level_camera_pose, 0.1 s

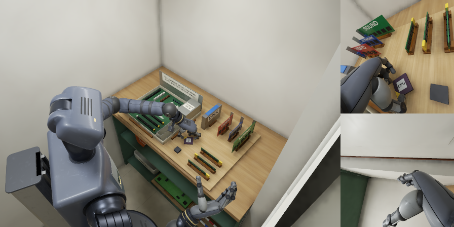R 140 747 395, 18 -68 71, 98 5 -20, 96, tips 15 -12 123, 21 106 124, 4 106 125, -13 107 122, -28 104 102. L 85 1055 820, 0 100 0, -99 0 12, 36, tips 15 -12 112, 15 -82 113, 6 -43 74, -10 -40 67, -21 -39 59. Base. Camera 1088, -1 72 69, 100 2 0
R535687349518432571598505480096t500500500i500500500m500500500r500500500l500500500 L521764455500600500401500512036t500500500i500500500m500500500r500500500l500500500 B500500500

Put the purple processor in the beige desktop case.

L521768455500600501401500512036
